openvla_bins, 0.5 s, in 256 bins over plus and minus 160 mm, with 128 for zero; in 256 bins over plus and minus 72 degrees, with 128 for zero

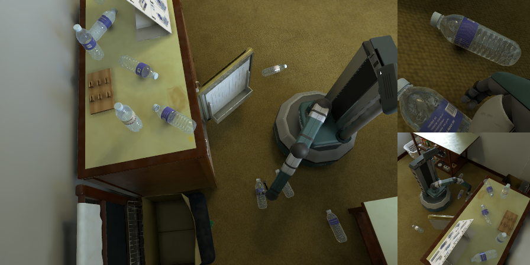R 470 442 1858, -45 26 85, 89 8 45, 75, tips 15 2 124, 21 92 126, 4 92 126. Base. Camera 2001, -12 -35 -93

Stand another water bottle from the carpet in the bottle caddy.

118 133 149 128 129 131 200 128 128 128 128 128 128 128 128 128 128 128 128
